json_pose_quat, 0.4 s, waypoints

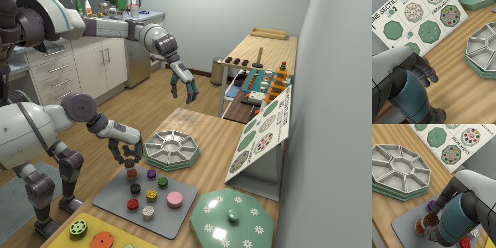R 675 -87 94, 0 1 -100, 87 50 1, 17, tips 21 32 153, 23 83 155, 9 54 84. L 677 357 135, -1 0 -100, -98 17 1, 59, tips 21 -18 153, 33 -98 154, 9 -98 154. Base. Camera 1071 -577 647, -31 78 -55, 92 39 5
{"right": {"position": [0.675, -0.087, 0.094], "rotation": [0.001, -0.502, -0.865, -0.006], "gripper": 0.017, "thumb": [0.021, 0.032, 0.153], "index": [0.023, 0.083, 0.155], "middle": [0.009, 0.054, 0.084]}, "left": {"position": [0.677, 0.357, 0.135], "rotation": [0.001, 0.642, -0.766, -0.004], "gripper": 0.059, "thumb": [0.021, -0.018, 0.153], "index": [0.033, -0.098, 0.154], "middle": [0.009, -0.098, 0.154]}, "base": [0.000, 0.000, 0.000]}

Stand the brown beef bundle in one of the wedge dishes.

{"right": {"position": [0.681, 0.029, 0.093], "rotation": [0.000, -0.501, -0.865, -0.007], "gripper": 0.002, "thumb": [0.022, 0.036, 0.152], "index": [0.023, 0.079, 0.154]}, "left": {"position": [0.677, 0.357, 0.136], "rotation": [0.001, 0.642, -0.766, -0.003], "gripper": 0.060, "middle": [0.009, -0.099, 0.154]}}
